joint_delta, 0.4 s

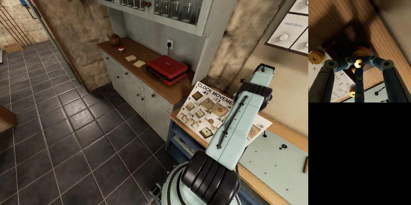R joints 83 74 29 8 78 75, 71 -704 890, 0 3 -100, -94 -35 -1, 18, tips 0 -17 146, 15 8 146, -15 8 146. Torso joints 281. Base. Camera 32 160 1529, 51 -42 -75, -64 -77 0

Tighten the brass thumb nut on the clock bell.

R501496507500497498505t500496500i503502500m497502500 B500500500
